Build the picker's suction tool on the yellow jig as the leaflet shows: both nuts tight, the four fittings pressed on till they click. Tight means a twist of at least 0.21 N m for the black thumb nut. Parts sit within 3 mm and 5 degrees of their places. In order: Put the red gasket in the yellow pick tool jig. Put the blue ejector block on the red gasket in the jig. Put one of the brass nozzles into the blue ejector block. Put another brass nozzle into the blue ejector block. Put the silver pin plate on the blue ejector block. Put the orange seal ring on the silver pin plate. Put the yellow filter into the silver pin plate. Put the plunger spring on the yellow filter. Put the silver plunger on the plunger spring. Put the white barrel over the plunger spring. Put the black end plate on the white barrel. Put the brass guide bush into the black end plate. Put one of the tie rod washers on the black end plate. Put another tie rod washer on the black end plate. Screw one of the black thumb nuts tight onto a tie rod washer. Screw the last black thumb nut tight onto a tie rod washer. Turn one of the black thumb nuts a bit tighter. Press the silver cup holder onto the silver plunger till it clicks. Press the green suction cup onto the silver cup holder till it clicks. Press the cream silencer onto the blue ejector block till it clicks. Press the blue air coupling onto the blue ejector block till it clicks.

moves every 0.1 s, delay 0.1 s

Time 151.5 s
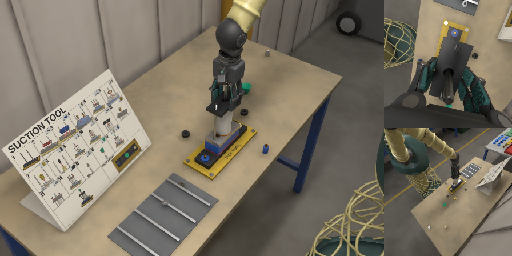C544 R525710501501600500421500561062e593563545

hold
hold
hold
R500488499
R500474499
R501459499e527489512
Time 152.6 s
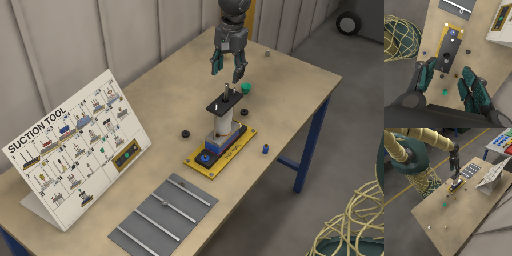C544 R525687509500600500414500551042e611560558

R497528547500482500500e502528538
R497530546501482500500e501528536
R499531544501482500500
R499534542501483500500
R498538539500484500500
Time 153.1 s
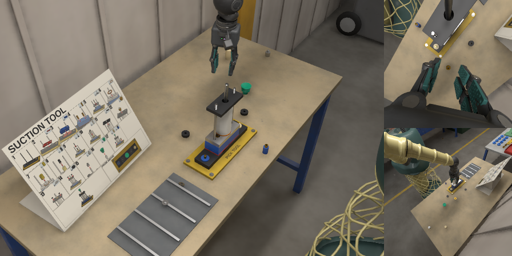C544 R524703534500600500402500520043e612576578

R498542535500486500500
R498545528501489501500e490528518
R499548522501491501500
R500552514501494501500
R500553507e474522500
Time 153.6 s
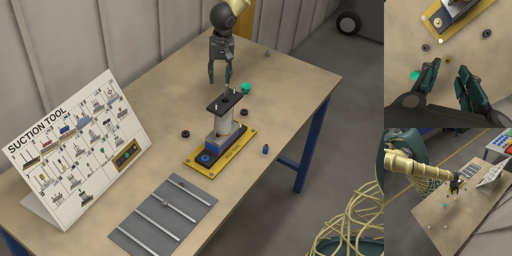C544 R523729548500600500400500500043e605591587

R499550501500499500500e472523498
R500545500e473521496
R500534499e480515496
R500521499e487509497
R500509499e494504498
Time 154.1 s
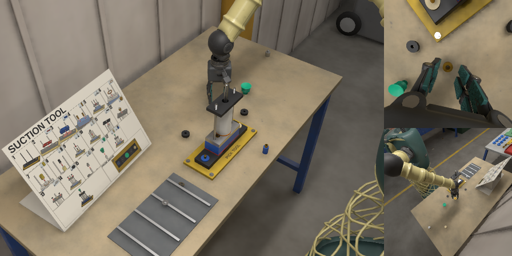C544 R523750549501600500400501499043e593601585

Re498501499
R501500499
hold
hold
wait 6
R500508500
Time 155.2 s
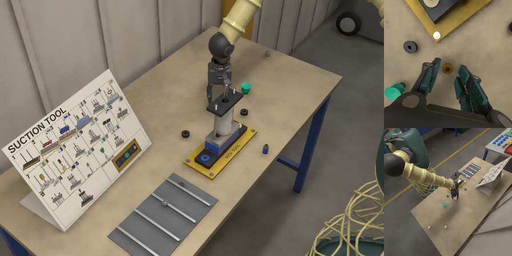C544 R523751549500600500400500499043e592601585

R500516501
R500518500e491509499
R500514500e493508499
R501507500e496504499
Re499501500
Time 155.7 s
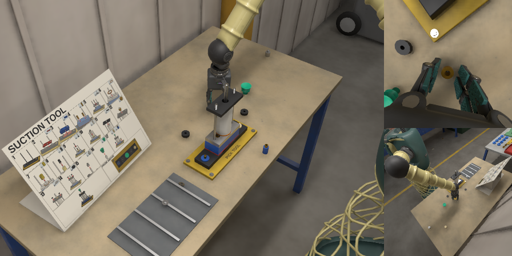C544 R523758549500600500400500499043e588605584

R500499499
hold
hold
hold
R500499499501500500460
R500499499501500500460
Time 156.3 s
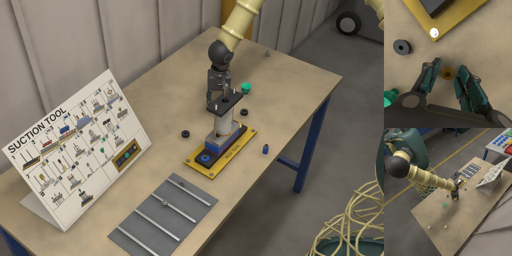C544 R523758549500600500400500499042e588605584

R500500499500500500460
R501500500500500500474
hold
hold
R500500499
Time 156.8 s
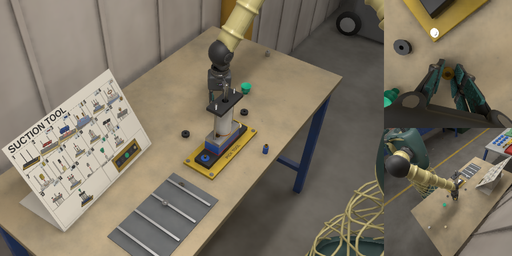C544 R523758549500600500400500499025e588604584

hold
hold
R500489500
R500476500e516490506
R501462499
R501453499
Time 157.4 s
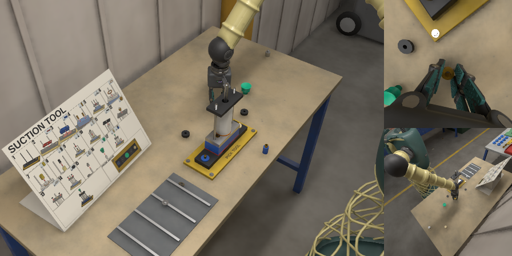C544 R523751549500600500400500499025e594600585

R500448499e529477505
R500449499e530480506
R500448499e529480503
R500449497500499500500e526481501
R500449490500496500500e523482499
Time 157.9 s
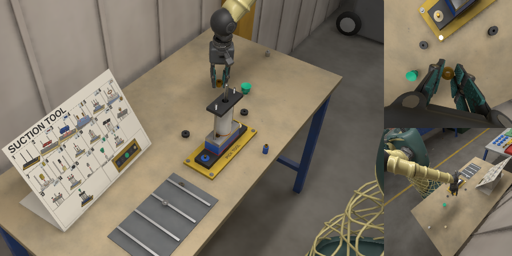C544 R523723549499600500400499499025e610588587

R501451483500492499500e519483497
R503455475500488499500e513485494
R503460469500485499500e508486493
R503468465500483500500e503489492
R503475464500482500500e499492492
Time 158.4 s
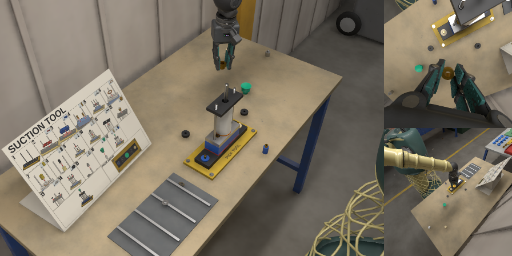C544 R524699537499600500402500479025e617580584

R503480463500482500500e496494492
R503482463499482500500
R504484464499483499500
R503485464499483499500
R503486464500482500500
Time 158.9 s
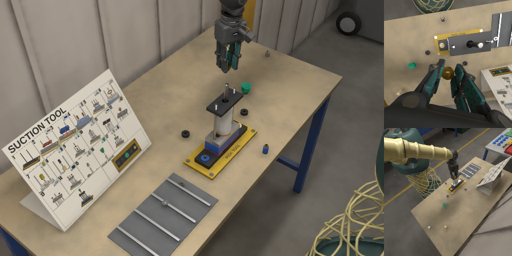C544 R526689518500600500415500448025e613576579

R503487464500482500500
R504489464499483500500e488498492
R504492466499484500500e487500493
R502500476499488500500e489501493
R501507487499493500500e491503496
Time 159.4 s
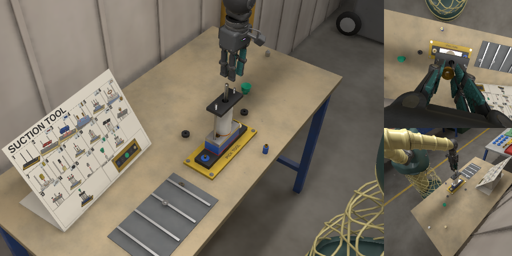C544 R528683499500600500436500423025e607574573

R501505494
hold
R500500500500500500500
hold
hold
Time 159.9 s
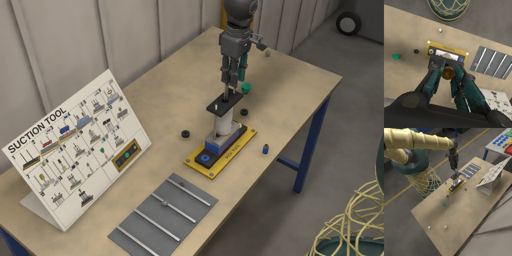C544 R528685497500600499439499421025e606574573

hold
hold
hold
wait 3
R496501503
R492503506
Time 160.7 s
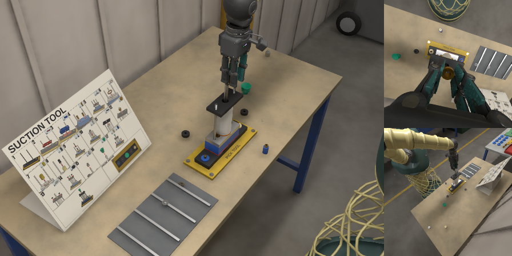C544 R528685497500600500439499421025e606575573

R491504507
R493503506
hold
hold
hold
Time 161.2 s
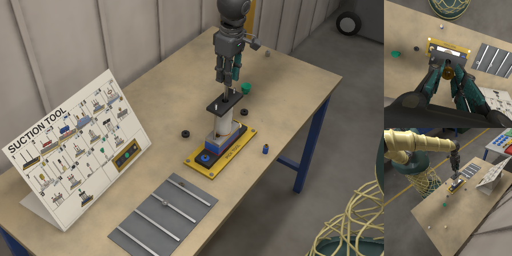C544 R525687500500600499439499421025e604576573

hold
hold
R500502500
R500504500
R500505499
R500505499
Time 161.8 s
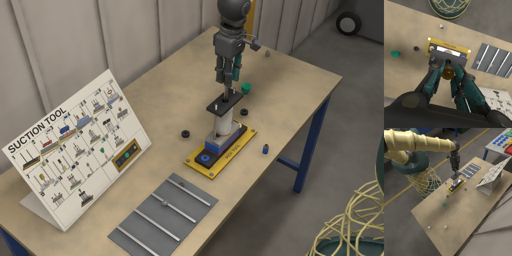C544 R525688500500600499439499421025e604576573

R500505499
R500504500
R500502500
hold
hold
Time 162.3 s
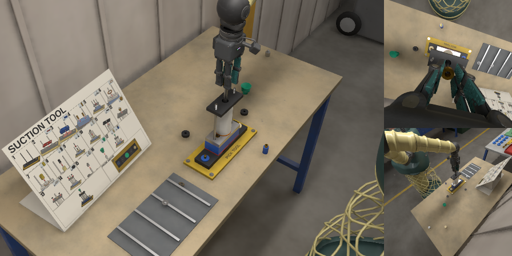C544 R524690500500600499439499421025e603577573

R500508499
R500517499
R500522500
R500523500e489508499
R500520500e490508500
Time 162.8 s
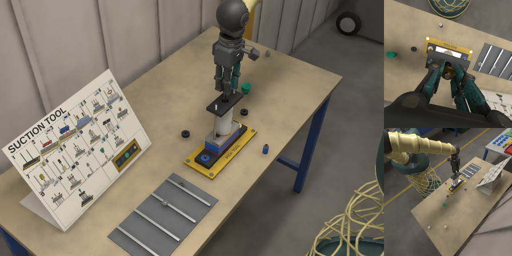C544 R524698500500600500439500421025e598579572

R500515500e492506499
R500508499e496503499
Re498501499
hold
hold
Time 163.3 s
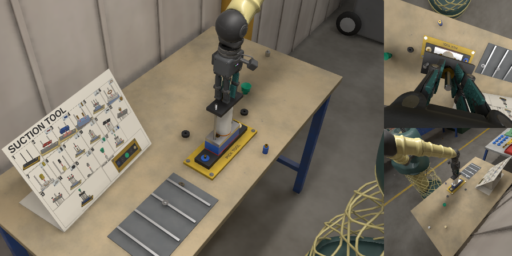C544 R524703500500600499439499421025e596580572

hold
R500502500
R500504500
R500505500
R500505500
R500505499
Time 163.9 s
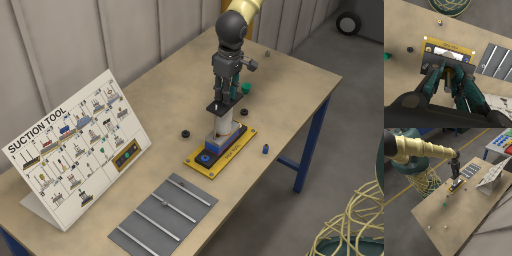C544 R524705500500600499439499421025e595581571

R500504499
R500502500
hold
hold
hold
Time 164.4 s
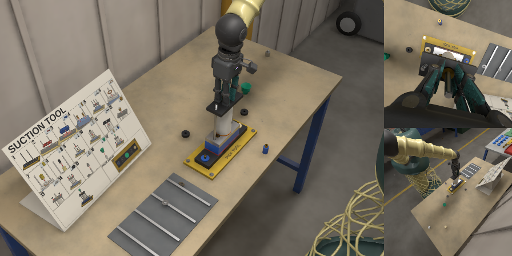C544 R524707500500600499439499421025e595581571

R500501499501500500514
R500500499501500500511
hold
hold
hold
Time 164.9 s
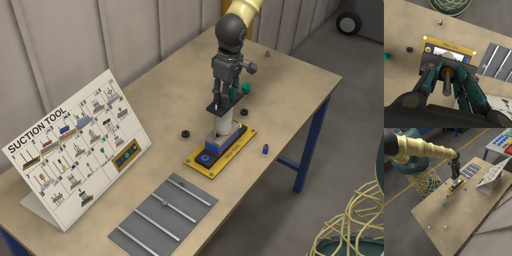C544 R524707500500600500439500421036e594581571

hold
R500489500
R500475500
R501460499e520491507
R500452497
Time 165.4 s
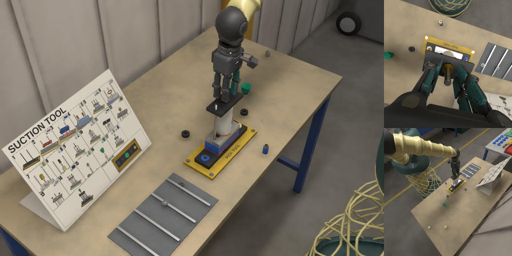C544 R524697500500600500439500421036e599578572

R492459488
R483475477500500500496
R477502470
R475524467
R475535468
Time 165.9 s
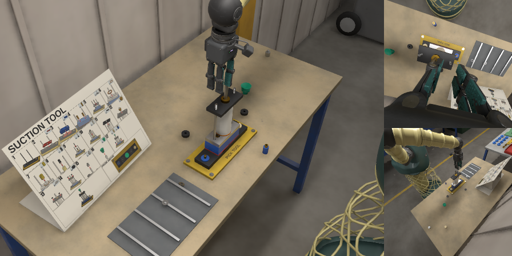C544 R516690488500600500439500421032e592575562

R475537468e456515469
R476537468e459518470
R477538468e460519468
R476537468
R476537467
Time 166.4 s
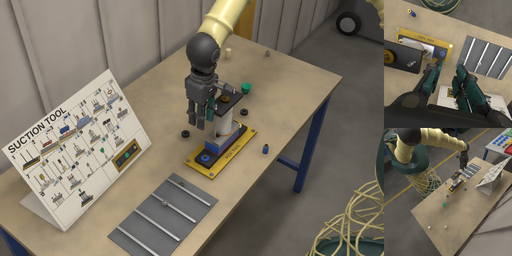C544 R502710471500600500439501421032e569584544

R476537467
R476538467
R476538468
R476537469e471532470
R476537469
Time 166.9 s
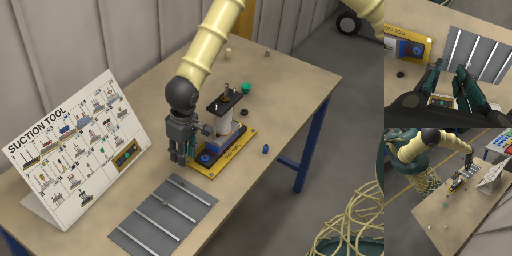C544 R489730453501600500439501421032e552599525

R477538469
R479537471
R482535476
R489528485
R495519493
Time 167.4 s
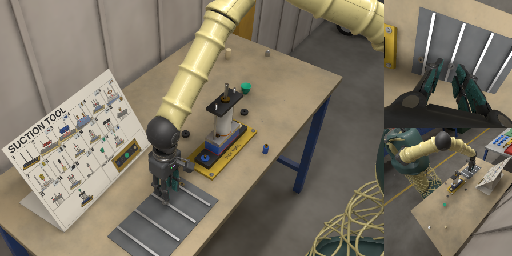C544 R479749440501600500439501421032e541615510

R498509497
hold
R500500500
hold
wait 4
R500508500
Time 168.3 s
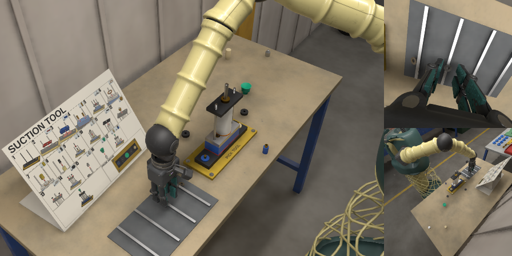C544 R479751439500600500439500421032e540616509

R500516500
R500518500e495514499
R500514500
R500507500
R500502499
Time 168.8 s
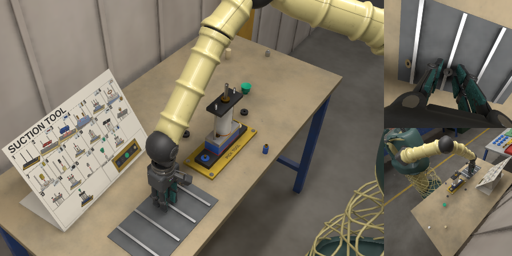C544 R478758439500600500439500421032e538622509

hold
hold
R500500501500500500468
hold
hold
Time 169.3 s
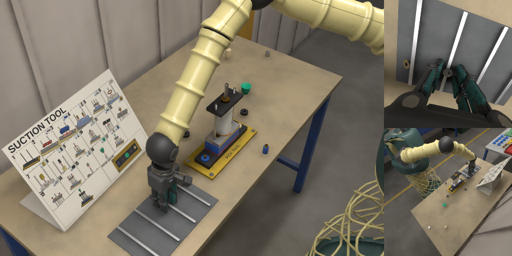C544 R478758439500600500439500421027e538622509

hold
hold
hold
R502488501
R505475505
